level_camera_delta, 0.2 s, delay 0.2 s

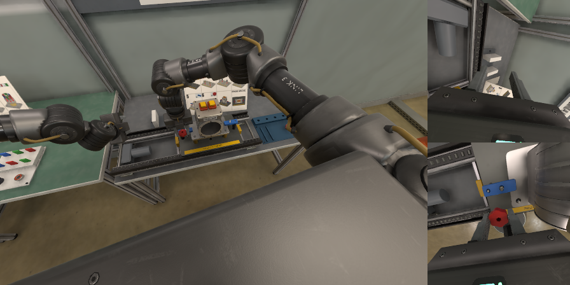R -147 544 402, 0 100 -1, 97 0 26, 39. L -392 488 406, -18 64 74, -15 -77 63, 50. Base. Camera 740, 0 84 54, 100 0 0

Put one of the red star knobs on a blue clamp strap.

R497502527501502501490 L501500500 B500500500
